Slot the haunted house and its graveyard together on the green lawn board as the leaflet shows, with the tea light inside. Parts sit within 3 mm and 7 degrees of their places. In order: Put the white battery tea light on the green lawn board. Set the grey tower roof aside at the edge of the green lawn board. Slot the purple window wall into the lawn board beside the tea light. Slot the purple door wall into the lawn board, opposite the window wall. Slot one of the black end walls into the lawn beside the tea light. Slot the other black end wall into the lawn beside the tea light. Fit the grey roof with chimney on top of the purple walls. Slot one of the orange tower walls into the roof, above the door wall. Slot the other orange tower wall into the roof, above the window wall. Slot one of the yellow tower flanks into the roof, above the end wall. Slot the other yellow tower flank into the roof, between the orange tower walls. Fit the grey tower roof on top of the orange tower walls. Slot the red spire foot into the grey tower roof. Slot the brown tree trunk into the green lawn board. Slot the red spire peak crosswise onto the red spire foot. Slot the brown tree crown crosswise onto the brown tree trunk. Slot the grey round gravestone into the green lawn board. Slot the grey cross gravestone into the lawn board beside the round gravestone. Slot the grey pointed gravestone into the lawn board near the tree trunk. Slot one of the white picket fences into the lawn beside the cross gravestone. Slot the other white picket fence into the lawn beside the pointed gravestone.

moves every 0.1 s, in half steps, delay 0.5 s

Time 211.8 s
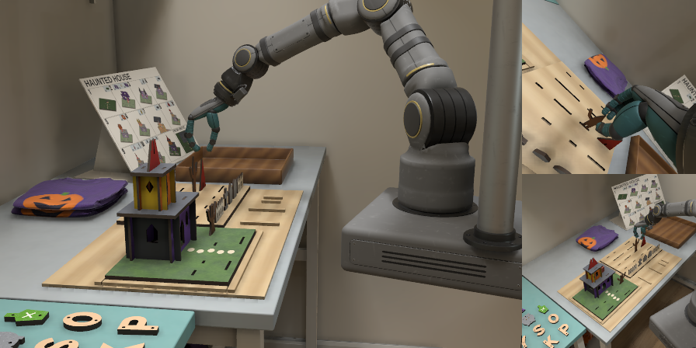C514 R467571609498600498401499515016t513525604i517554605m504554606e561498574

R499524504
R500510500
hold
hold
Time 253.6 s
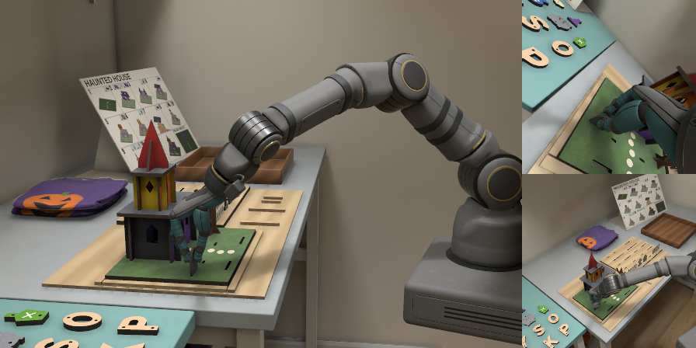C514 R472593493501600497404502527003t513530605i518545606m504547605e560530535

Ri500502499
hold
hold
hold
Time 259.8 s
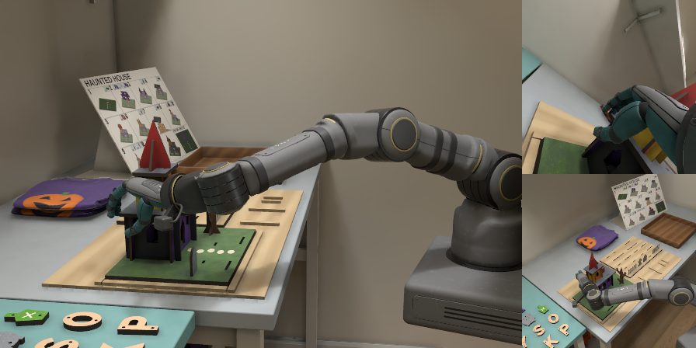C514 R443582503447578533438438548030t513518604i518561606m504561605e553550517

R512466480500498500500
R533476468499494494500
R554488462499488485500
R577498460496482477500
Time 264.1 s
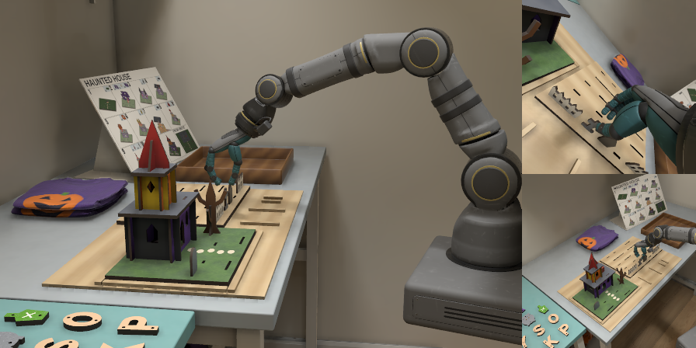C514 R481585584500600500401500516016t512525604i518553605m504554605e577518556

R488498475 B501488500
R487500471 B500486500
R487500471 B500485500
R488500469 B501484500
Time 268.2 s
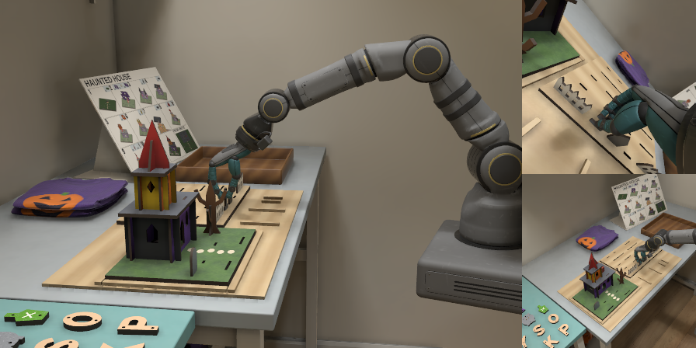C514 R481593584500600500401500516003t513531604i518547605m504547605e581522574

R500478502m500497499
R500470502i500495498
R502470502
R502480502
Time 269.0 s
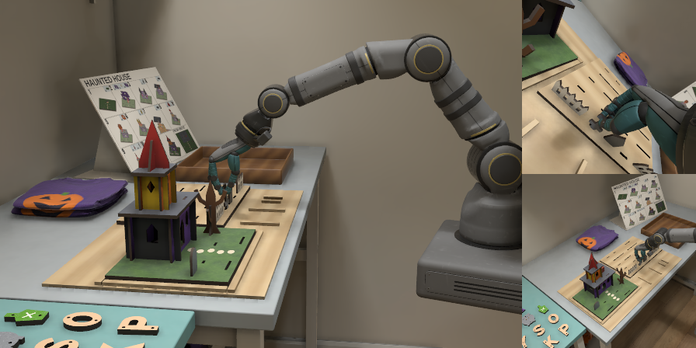C514 R480590584500600500401500516000t513533604i517546606m503545605e582521574

hold
hold
R502484502
R502464502
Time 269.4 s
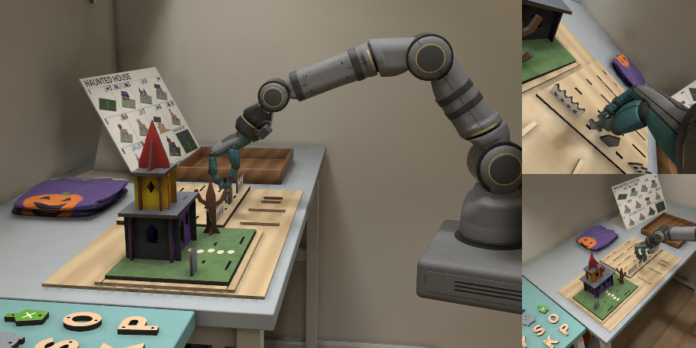C514 R481587584500600500401500516000t513533604i518545605m503545605e582521574

R500434500
R499412496
R500396480
R499392461
R499406433501500506500
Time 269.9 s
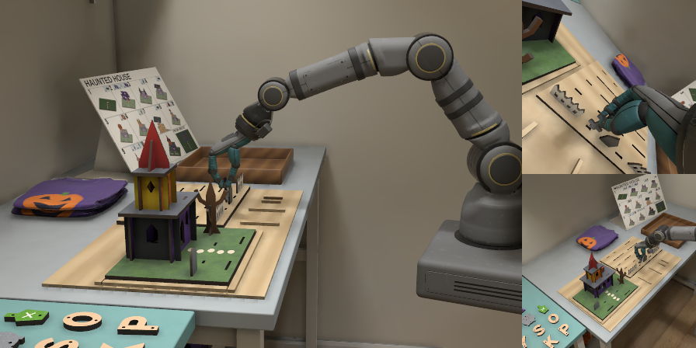C514 R481586584500600500401500516000t513533604i518545605m503545605e583521574

R498428408502500511500
R497456387503498515500t500506499i500496499
R499478380503498517500
R498492375502498519500
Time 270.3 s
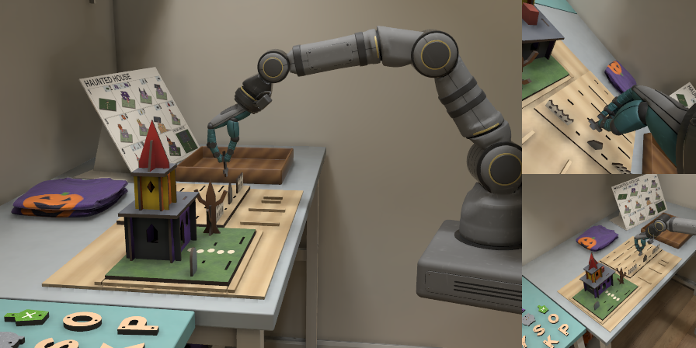C514 R480570582500600500401500515000t513533604i518545605m503545605e585519573

R498498373502498519500
R498500373505496517500
R498502373503496517500
R498502375503498517500
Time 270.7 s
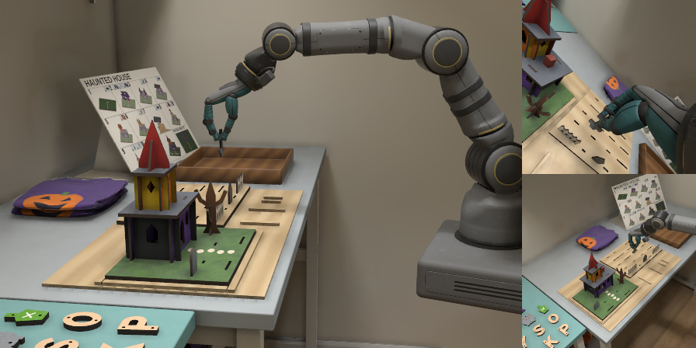C514 R480557564493600501401493515000t513532605i518545605m503545605e587518568

R498502375502498519500
R498508375502498519500
R499518380503498517500
R497548398502498513500
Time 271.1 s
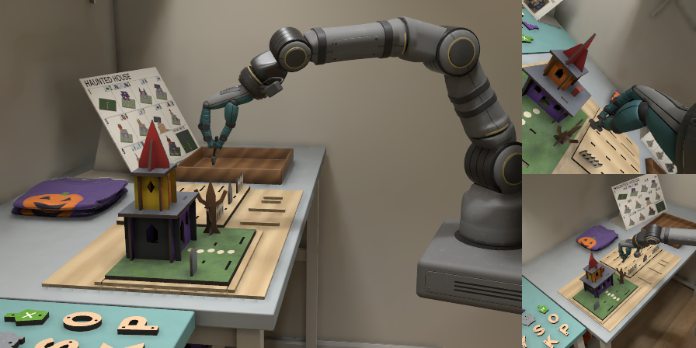C514 R479557541482598503403481513000t513532605i518545606m503545606e589517560

R499578422502498509500
R499604455
R500612480
R501602496
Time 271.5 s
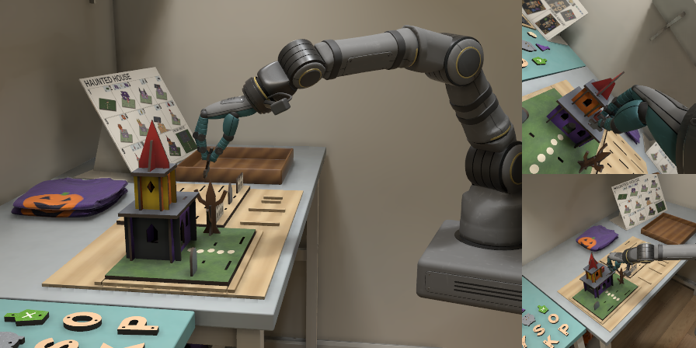C514 R478558517471596505405470511000t513532605i518545606m503545606e588521551

R502582502
R502558502
R504538503
hold
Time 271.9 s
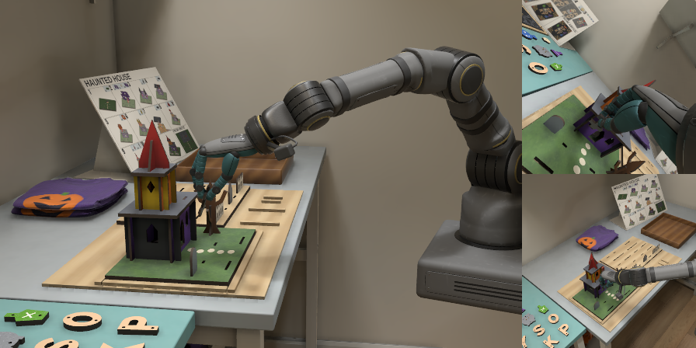C514 R478573504466594506407466510000t513532605i518545606m503545606e586527541

R502506502
hold
hold
hold
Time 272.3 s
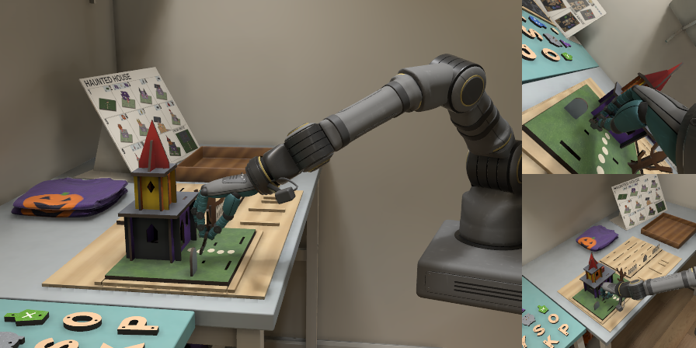C514 R478587503466594506407466510000t513532605i518545606m503545606e585530537

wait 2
R500498502495502495500
R497498504494504491500
R499500504493504493500
hold
R502502502
R502502502
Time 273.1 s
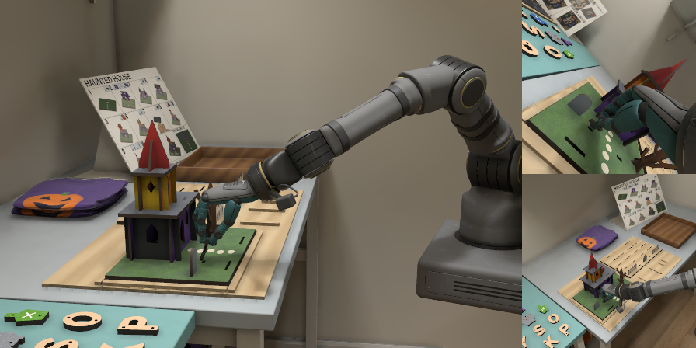C514 R478589503466594506407466510000t513532605i518545606m503545606e585531536

R502504502
R504502501
hold
R504500501
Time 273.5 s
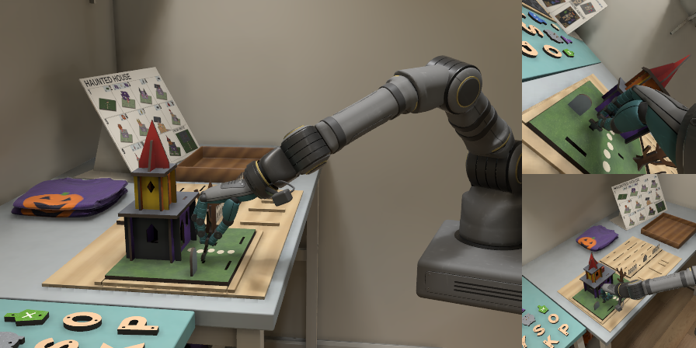C514 R478589503470595504406470513000t513532605i518545606m503545606e584531537

hold
R500502502
hold
hold
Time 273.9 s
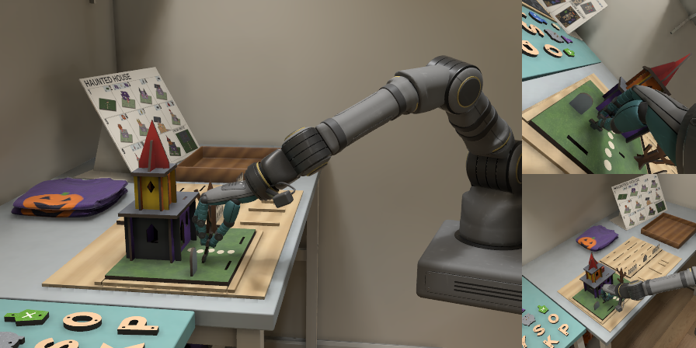C514 R478590503470595503406470513000t513532605i518545606m503545606e584531537

hold
R498500502500500502500
R495500503501500504500
R493502503
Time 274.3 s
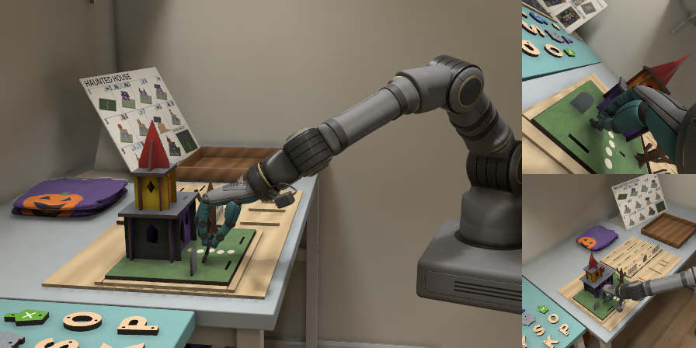C514 R479590503470595503406470513000t513532605i518545606m503545605e584531537

R493502503
R491502504500500502500
R491504504
R491504504
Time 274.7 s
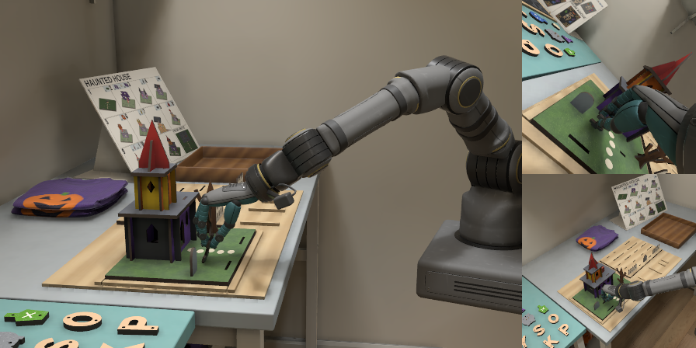C514 R478591503470595503406469513000t513532605i518545606m503545605e584531537

R493502503t500505498i499497499m500498499
Rt500502500i500499500m500499500
R498500502t500499500i500501500m500501500
Rt500498500m500501500
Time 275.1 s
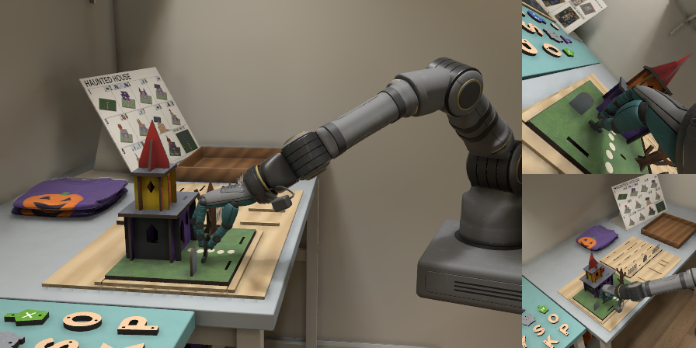C514 R477591504468595504406468513000t513532605i518545606m503545606e584532536

Rt500498500i500502500m500502500
Rt500497500i500502500m500503500
Rt500495500i500505500m500506500
Rt500494499i500506499m500506499
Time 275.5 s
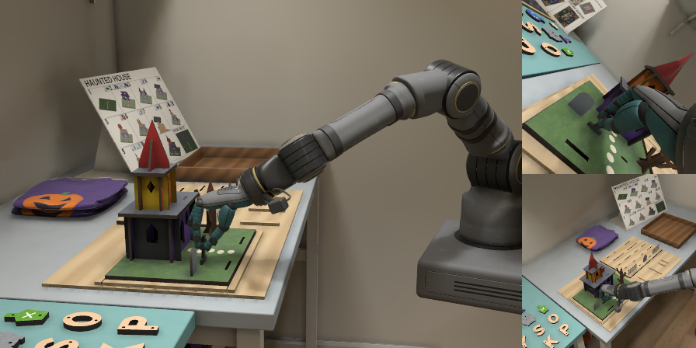C514 R476592504468595504406467513001t512532605i518546606m503546606e583533536

Rt500496499
hold
hold
hold
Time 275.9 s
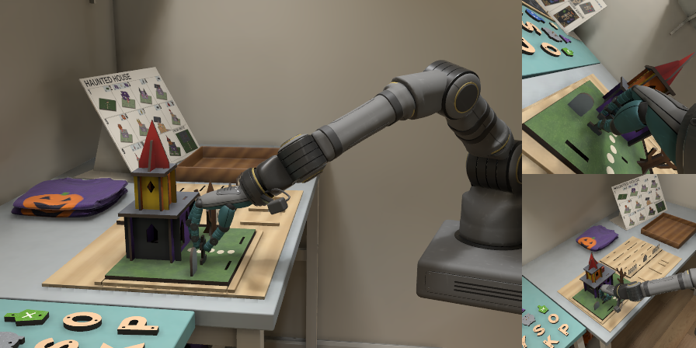C514 R476592504468595504406467513005t512530605i518548606m503548606e583533536

hold
R506484501
R514466501
R527444499
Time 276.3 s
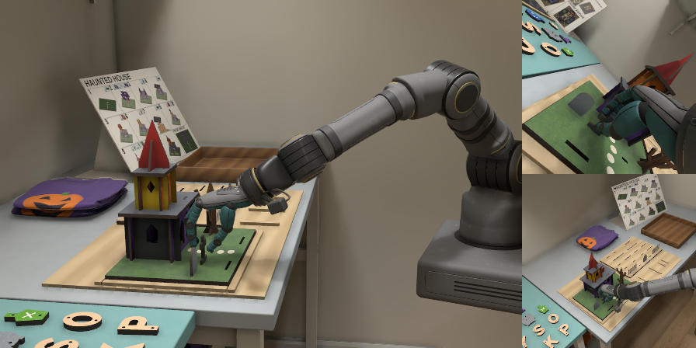C514 R476592504468594504406467513016t512525604i518554605m503554605e583533536

R539430499
R551414508
R556410525
R545430562499500494500
R526458597498502489500
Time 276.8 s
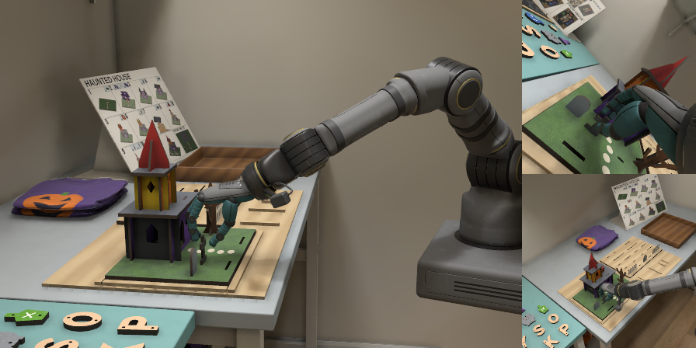C514 R477588504467594504406467513016t512525604i518554605m503554605e584532537

R507488622499502485500
R496506628499502485500
R489514630499500485500
R487516628499500485500
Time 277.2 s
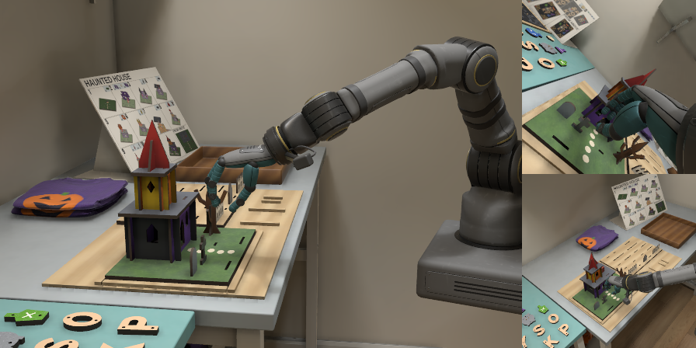C514 R486573506467594504406467513016t512525604i518554605m503554605e592523542

R487516630498500487500
R489516630498502487500
R489516630498502487500
R489516628499502485500
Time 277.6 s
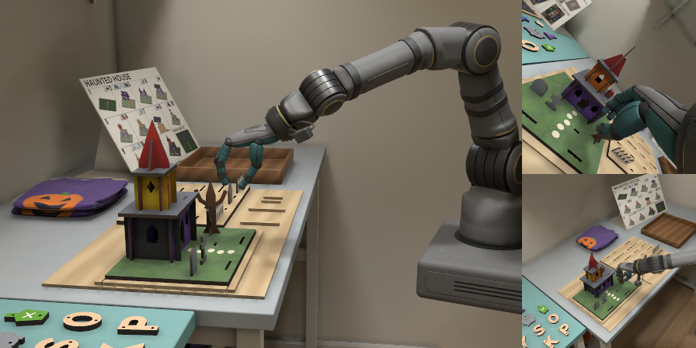C514 R488571527475597503404475514016t512525604i518554605m503554605e596516553

R487516628499500485500
R487516628499500485500
R489516630498500487500
R489516628498502487500
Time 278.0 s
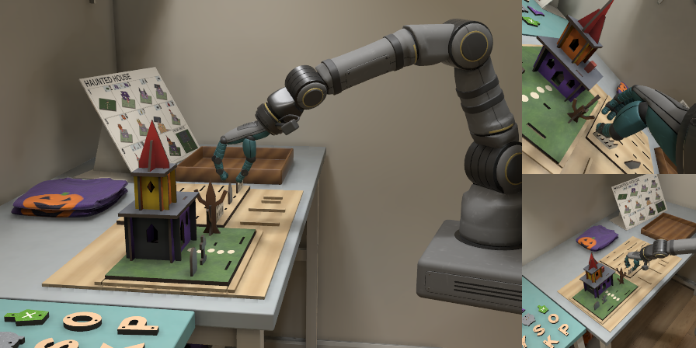C514 R486574551483599502402483514016t512525604i518554605m503554605e595514561

R490520616498502489500
R492524596498500489500
R494530560
R499532528
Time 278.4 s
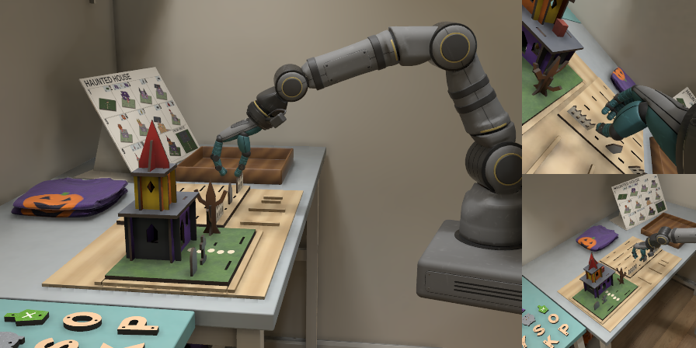C514 R484578574492600501401492515016t512525604i518554605m503554605e591516569

R501524506
hold
R500502500
hold
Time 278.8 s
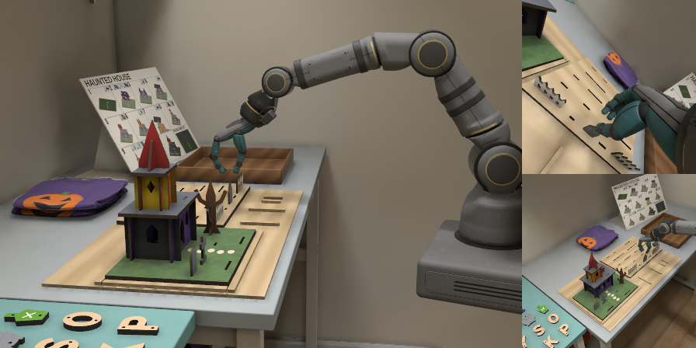C514 R482582594500600500401500516016t512525604i518554605m503554605e585519577

hold
hold
R500508502500502500500
R500520502
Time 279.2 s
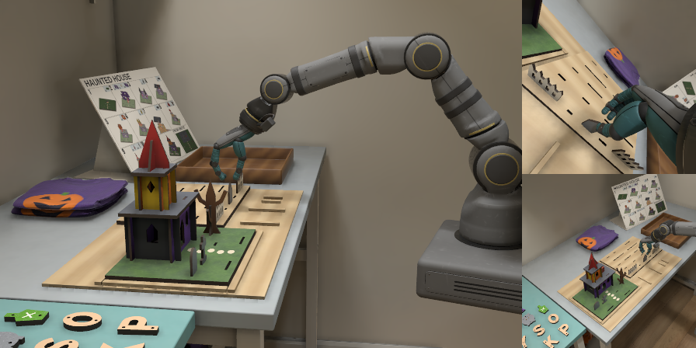C514 R482586596500600500401500515016t512525604i518554605m503554605e583521578

R500530502
R502534500
R502532500
R500524500
R500514502
hold
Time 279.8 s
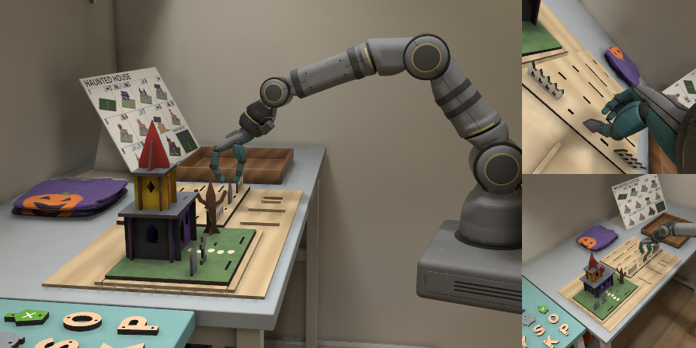C514 R482588596500600500401500516016t512525604i518554605m503554605e583521578

hold
Rt500502500i500498500m500498500
Rt500504500i500496500m500495500
hold
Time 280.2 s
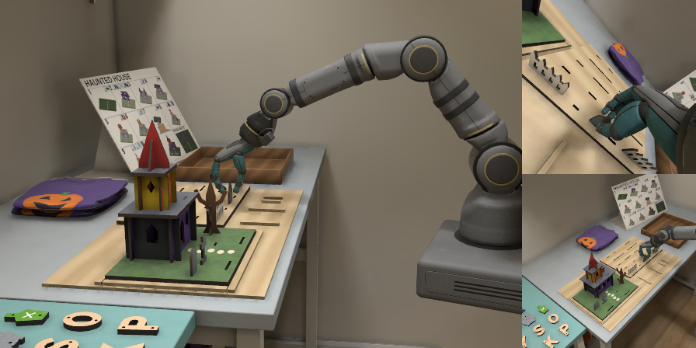C514 R482593596500600500401500516016t512525604i518554605m503554605e581522578

Rt500504500i500496500m500495500
Rt500504500i500496500m500495500
Ri500496500m500495500
Rt500503500i500496500m500495500
Rt500504500i500495500m500496500
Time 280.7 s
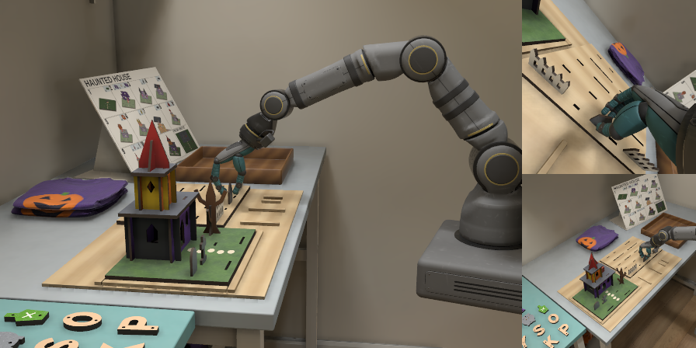C514 R482594596500600500401500516013t512526604i518552605m503552605e581522579

Rt500499500i500495500m501500500
Rt501503499i499499499m500499499
Rt501507497i499498498m500497498
hold
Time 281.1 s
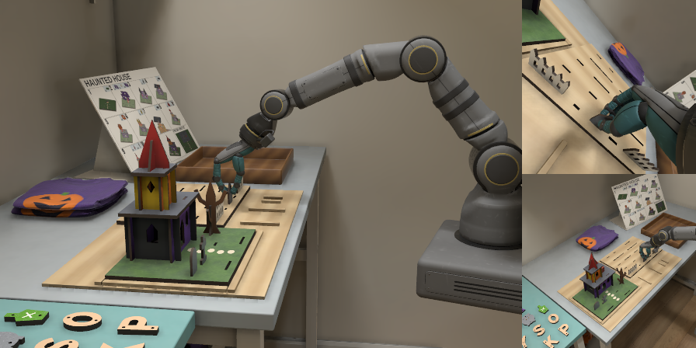C514 R482594596500600500401500516004t512531604i518548605m503546605e581522579

Ri500497499
R500490500t500506499
R500478500
R502470500
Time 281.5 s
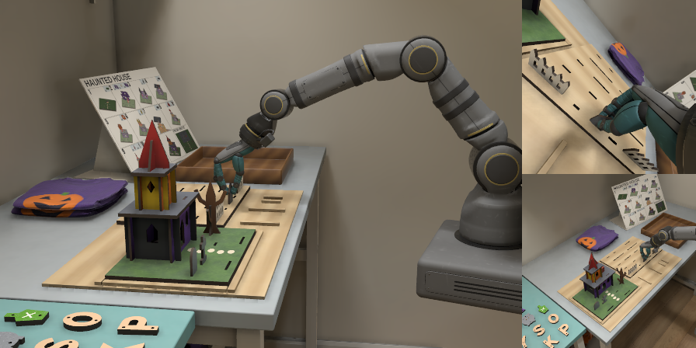C514 R482594596500600500401500516002t512530605i518544606m504545606e581522579

R502470502
R502478502
R500490502
hold
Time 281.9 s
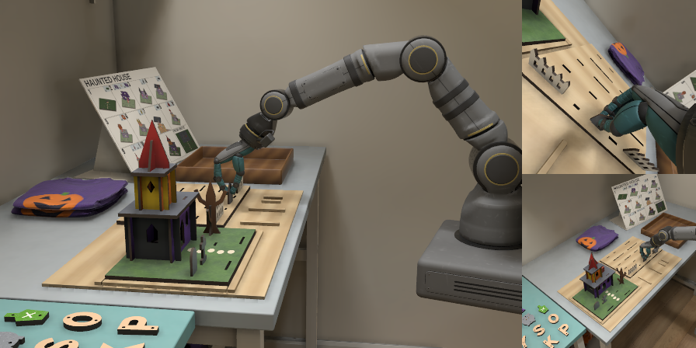C514 R482593596500600500401500516000t513532604i518545605m503544605e581522579

hold
hold
hold
hold
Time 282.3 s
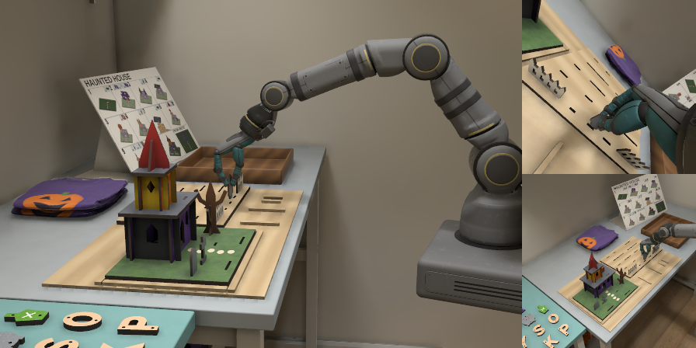C514 R482588596500600500401500516000t513532605i518545605m503544605e583521578

R500484498
R500468488500500502500
R499456463501498506500
R500452435502498509500
R499448410504498513500
R500446394503498515500
R499446388501496515500
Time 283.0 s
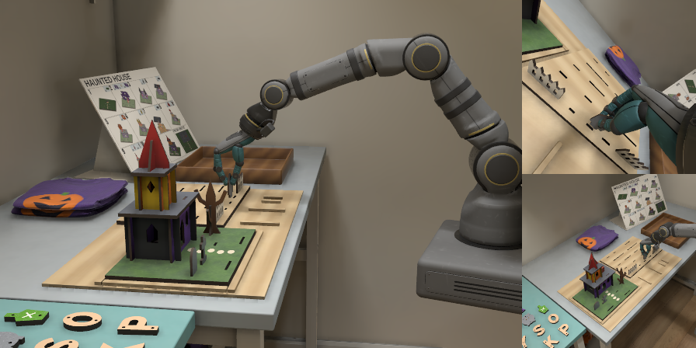C514 R482588596500600500401500516000t513532605i518545605m503544605e583521578

R500444386501496515500
R499444388503496515500
R499446388503496517500
R499446388503496517500
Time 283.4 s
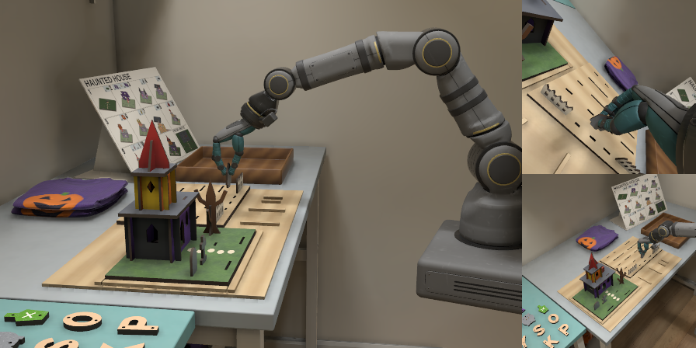C514 R482579585495600501401495515000t513532605i518545605m503544605e587518574

R499446388501496516500
R499446388503496517500
R499452390503496515500
R500478396501498515500
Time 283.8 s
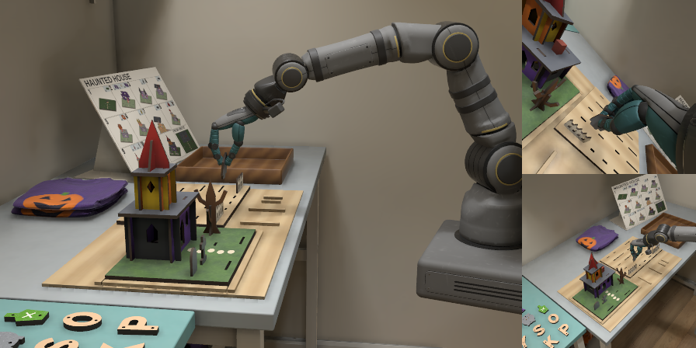C514 R481569564485599502402485513000t513532605i518545605m503544605e592515567

R501514413500498510500
R500562445501498506500
R498598477
R499618496
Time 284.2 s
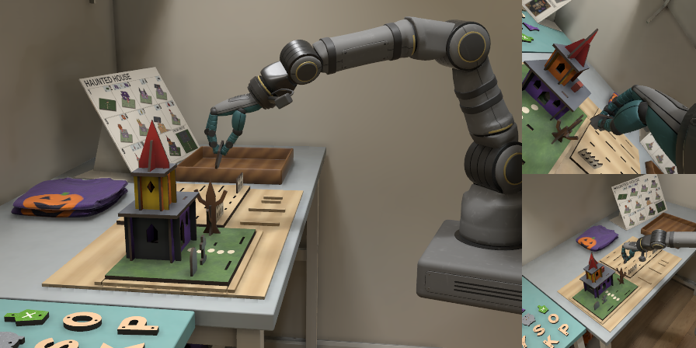C514 R481559543475597504404475510000t513532605i518545605m503544605e594515561

R500618502e490520459
R502602502e492522458
R502582502e494520460
R504556503e496516471
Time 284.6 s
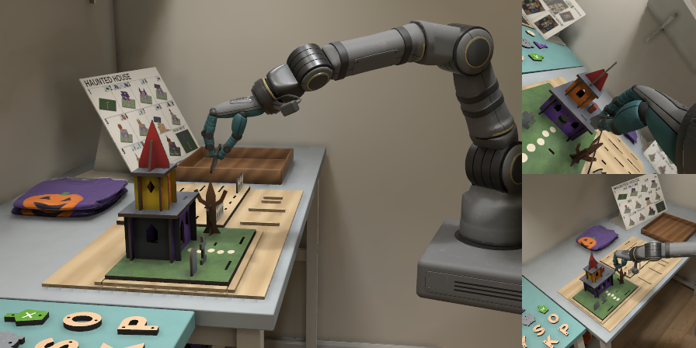C514 R481560527468595504406468509000t513532605i518545605m503544605e593517554

R504536503e498510479
R504518503e500506490
Re501502496
hold
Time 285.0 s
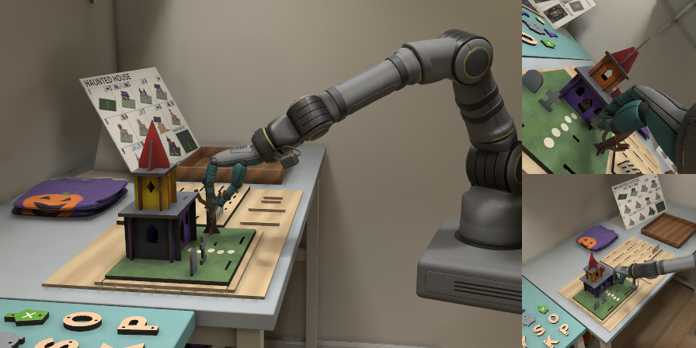C514 R480582526468595505406468508000t513532605i518545605m503544605e591520547

hold
hold
hold
hold
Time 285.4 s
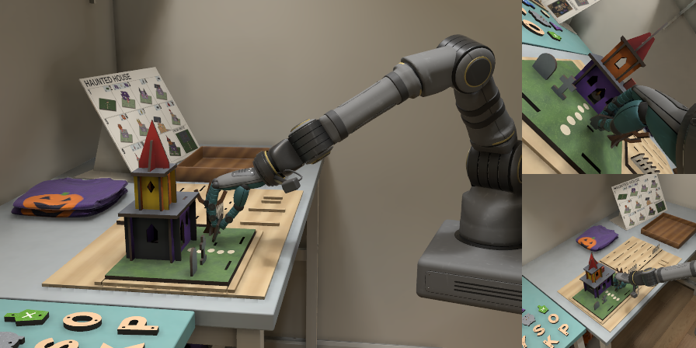C514 R481590526468595504406468508000t513532605i518545605m503544605e591523543

R500502502499500496500
R497502504500498492500
R497502504
R500502502499498496500t499506498m501498500
hold
R502502502
R504502503
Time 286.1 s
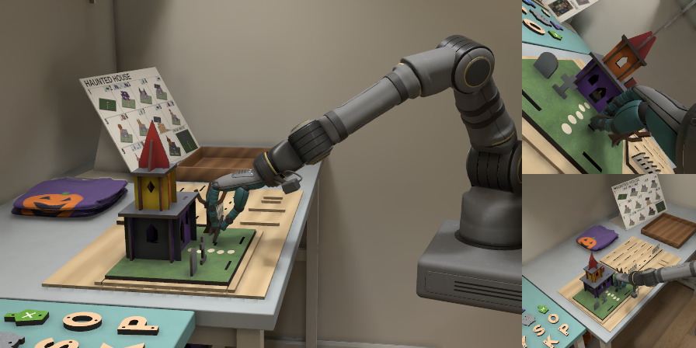C514 R481590526469595504405469508000t513532605i518545605m503544605e590523543

R504502501m500496498
R506502501
R506502501
R502502502
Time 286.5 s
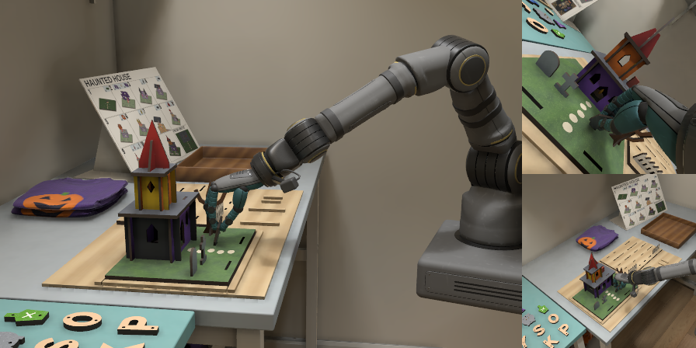C514 R481591526472596504404472507000t512532604i518545605m504545606e589522546

R498502502
hold
R498502502
hold
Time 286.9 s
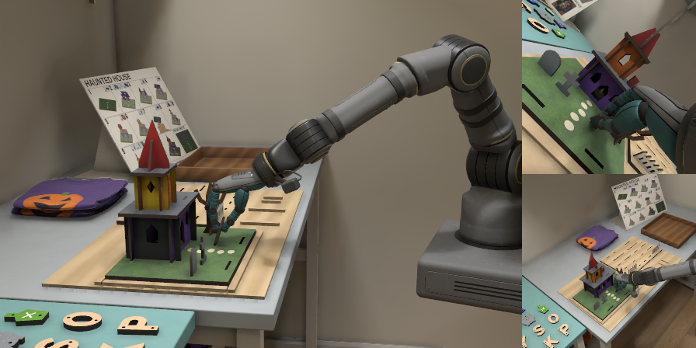C514 R482591526472596504404472507000t512532604i518545605m503545606e589522545

hold
R500498502
R500494502
R497492504
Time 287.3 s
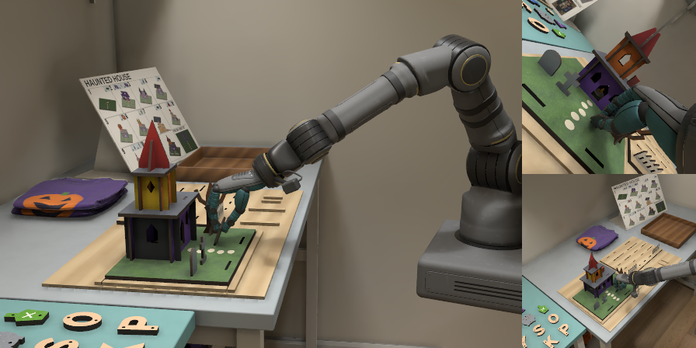C514 R482591526472596504404472507000t512532604i518545605m503544606e589522545

R493492503
Rt501506498
hold
hold
hold
